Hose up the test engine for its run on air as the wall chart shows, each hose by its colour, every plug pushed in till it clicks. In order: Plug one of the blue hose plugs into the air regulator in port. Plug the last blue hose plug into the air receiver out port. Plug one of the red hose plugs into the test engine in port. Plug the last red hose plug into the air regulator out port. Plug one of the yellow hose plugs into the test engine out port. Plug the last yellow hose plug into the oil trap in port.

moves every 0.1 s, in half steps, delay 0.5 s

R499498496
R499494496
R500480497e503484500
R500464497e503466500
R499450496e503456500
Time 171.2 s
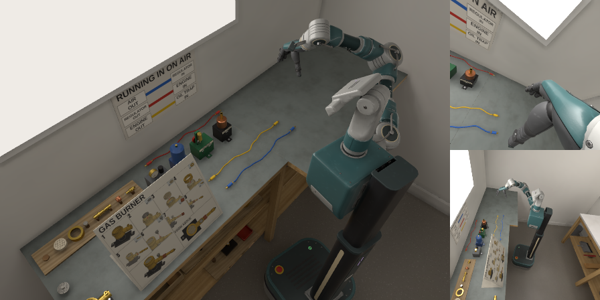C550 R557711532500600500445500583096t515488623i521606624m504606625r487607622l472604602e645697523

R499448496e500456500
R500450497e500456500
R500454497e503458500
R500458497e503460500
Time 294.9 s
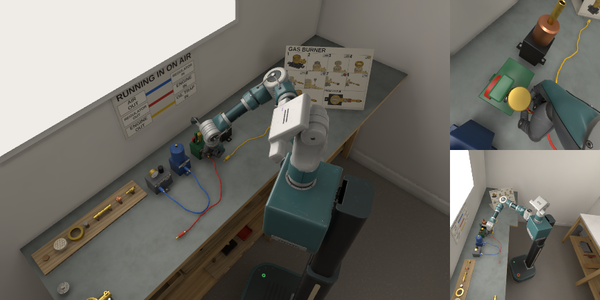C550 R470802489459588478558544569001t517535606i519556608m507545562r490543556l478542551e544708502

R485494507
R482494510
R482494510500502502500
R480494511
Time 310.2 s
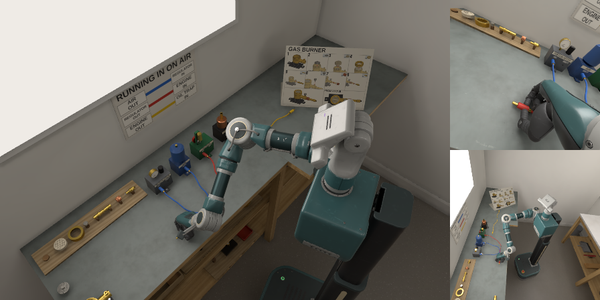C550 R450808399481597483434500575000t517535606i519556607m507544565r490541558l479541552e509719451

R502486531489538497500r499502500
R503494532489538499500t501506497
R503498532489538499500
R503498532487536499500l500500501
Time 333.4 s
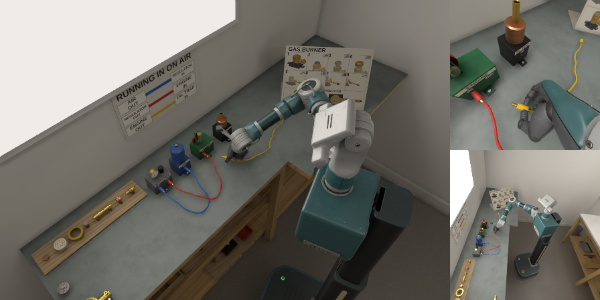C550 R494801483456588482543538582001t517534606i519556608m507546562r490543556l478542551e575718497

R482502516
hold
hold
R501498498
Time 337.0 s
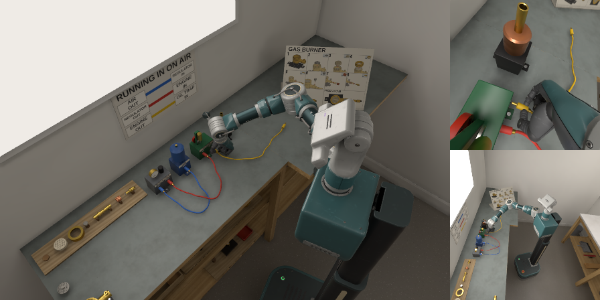C550 R480802495456589487571543556001t518534606i519556608m507546562r490543556l478542551e560720494

R496496499
R496498501500502500500
R494500502
R494500502500502500500t501512495i502488493
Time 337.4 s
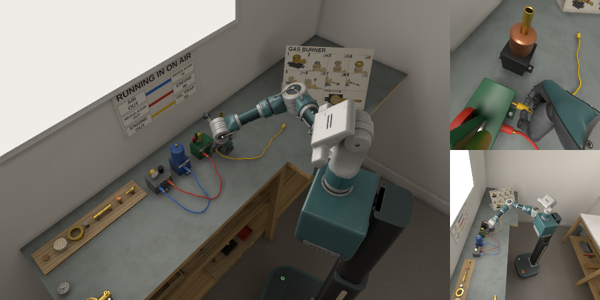C550 R479802496454588487565543562001t518534606i519556608m507546562r490543556l478542551e561720494

R493498504500502500500t502514493i503486491
Rt502516491i502483489
Rt503518490i501481487
Rt504520488i504480485
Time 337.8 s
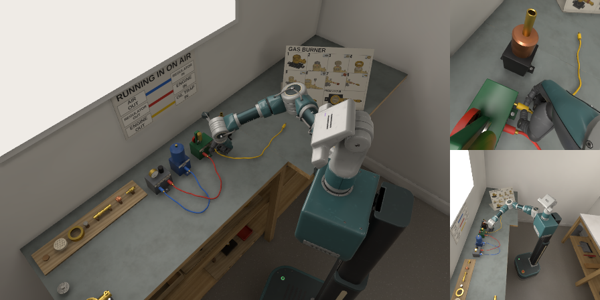C550 R478802497454588487566543561001t518535606i519556608m507546562r490543556l478542551e560720494

Rt504522486i504478483
hold
hold
hold
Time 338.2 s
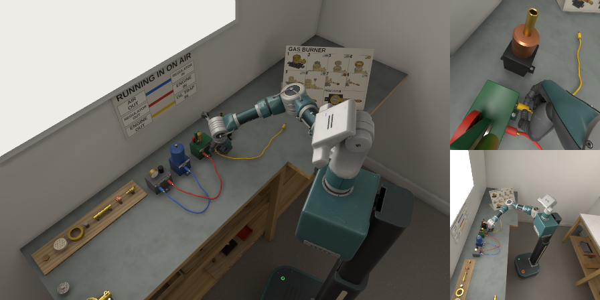C550 R478802497454588488567543561001t517535606i519556608m507546562r490543556l478542551e560720494

R496496501
R493496504
R488496508502498501500
R486496510
R484494511501498502500
R482494511501498502500
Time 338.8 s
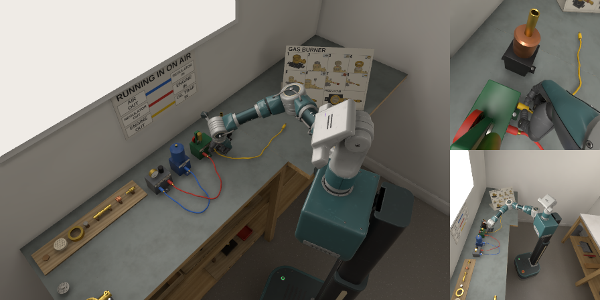C550 R477802497454588488567543561000t517536606i519556608m507546562r490543556l478542551e559720493

R480492512i505478484
R484494509
R484492509
R484492509501504502500
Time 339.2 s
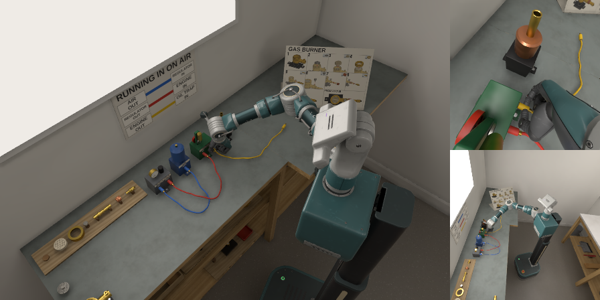C550 R477802498454588488566543562000t516536606i519556608m507546562r490543556l478542551e559720493

hold
R483492507502504501500
hold
R483492507501502502500
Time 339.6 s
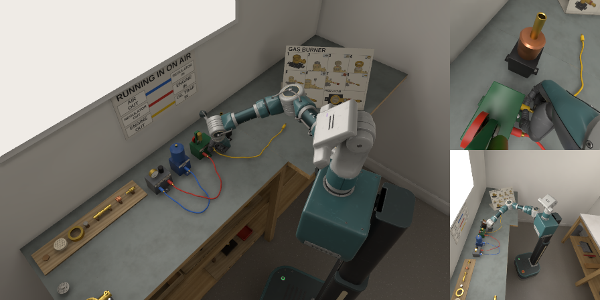C550 R476802499454588487566543562000t516536605i518557608m507546562r490543556l478542551e558721493

hold
hold
R492496502501496502500
R499496498501494502500
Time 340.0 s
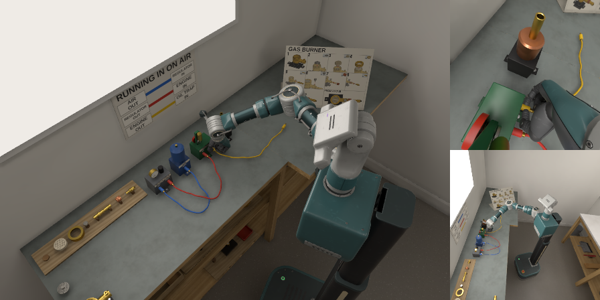C550 R476802499454588489568543560000t515536605i518557608m507546562r490543556l478542551e557721493

R503498497500494500500
R505498495
R505498495500496500500
Rt504522485
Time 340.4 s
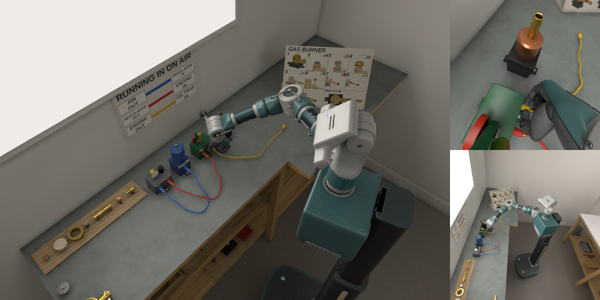C550 R476802499454588489568543560000t515536605i518557608m507546562r490543556l478542551e558721493

R503498495t502518488i504481487r500500499
Rt502514492i503485491m500500499r500501498l500500499
Rt502512493i503487492r500500499
Rt502515491i503485490
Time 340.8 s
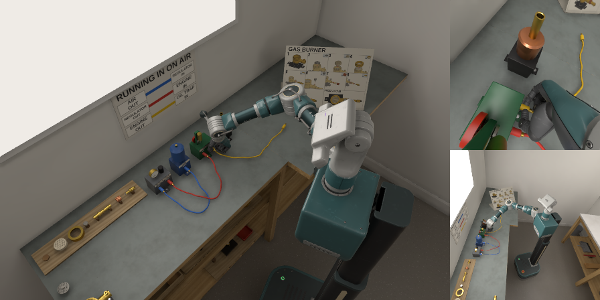C550 R476802499454588488566543562000t517536606i518556608m507546562r490543556l478542551e559720493

Rt501513493i502487492m500500501
Rt500505498i501495498
Rt500499500i499500500m500500501
R503498495t500499500i498501500m500500499
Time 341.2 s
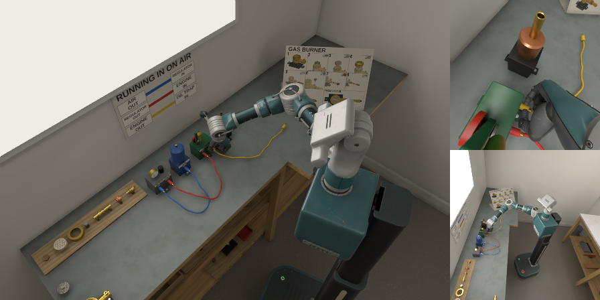C550 R476802498454588487565543562000t517536606i519556608m507546562r490544555l478542550e560720494

Rt500498499i499501499m500500499
Rt500498500i500502499
Rt499494500i499507499m500499502r500500501l500499501
Rt500493501i499510499m500499506r500498504l500499503
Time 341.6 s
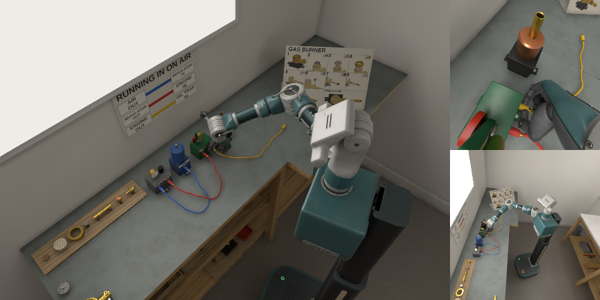C550 R477802498454588487565543562001t517535606i520557609m507546562r490543555l477542550e560720494

Rt500496500i499507499m500500507r500496505l501498506
Ri499502500m500500506r500499505l501499504
Rm500500506r500500503l501499505
Rm500499505r500500502l501499504
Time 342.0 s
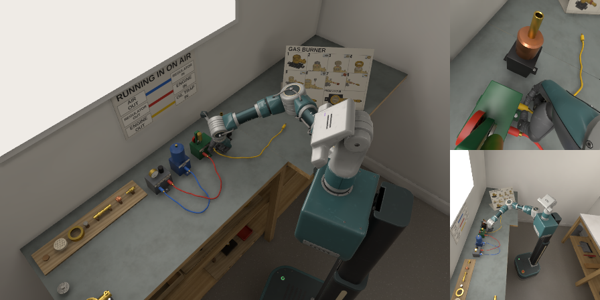C550 R477802498454588487565543562005t517532606i519560608m507545561r490543555l477542550e560720494

R501496498r500500502
Rm500499502r500500502
R504492499r500500502
R515476500r500500502l500500501
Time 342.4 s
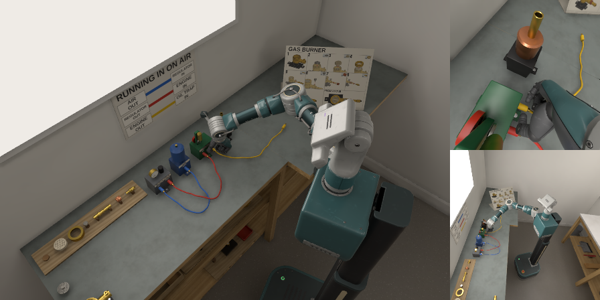C550 R477802498454588487565543562014t517527606i517568608m507545569r490541561l478540555e560720494

R527458501500502500500r500500502
R551454502501510498500
R569460508505518495500
R576478518506526492500
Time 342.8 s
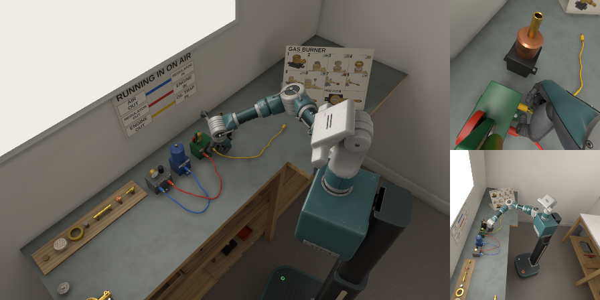C550 R477802498454588487565543562013t517527606i517567608m507543574r490541563l479539559e560720494

R574492527505534488500
R573500529503538487500e528488505
R573502529503536487500e530490504
R575500531503536487500
